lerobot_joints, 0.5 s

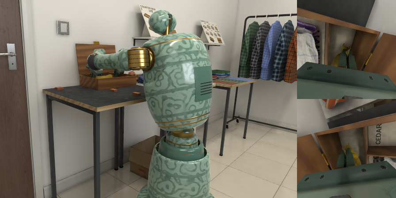R joints 110 20 -96 65 -128 81 115, 748 -142 841, 43 0 -90, -90 -1 -43, 4. L joints 100 8 -74 57 85 -95 -14, 748 68 841, 43 0 -90, 90 0 43, 4. Torso joints 159. Base. Camera -647 1052 1094, 64 -74 -22, -75 -66 4
{"right_j1.pos": 110.5, "right_j2.pos": 20.4, "right_j3.pos": -96.1, "right_j4.pos": 65.3, "right_j5.pos": -127.9, "right_j6.pos": 81.1, "right_j7.pos": 115.3, "right_grip.pos": 3, "left_j1.pos": 99.8, "left_j2.pos": 8.2, "left_j3.pos": -74.5, "left_j4.pos": 57.3, "left_j5.pos": 85.4, "left_j6.pos": -95.5, "left_j7.pos": -13.9, "left_grip.pos": 4, "t1.pos": 159.1, "forward.pos": 0.0, "left.pos": 0.0, "turn_left.pos": 0.0}

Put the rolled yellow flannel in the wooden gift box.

{"right_j1.pos": 109.6, "right_j2.pos": 20.8, "right_j3.pos": -96.3, "right_j4.pos": 66.2, "right_j5.pos": -128.6, "right_j6.pos": 80.4, "right_j7.pos": 116.4, "right_grip.pos": 2, "left_j1.pos": 98.8, "left_j2.pos": 8.8, "left_j3.pos": -74.8, "left_j4.pos": 58.4, "left_j5.pos": 84.6, "left_j6.pos": -94.8, "left_j7.pos": -13.4, "left_grip.pos": 0, "t1.pos": 159.0, "forward.pos": 0.2, "left.pos": 0.2, "turn_left.pos": 0.0}
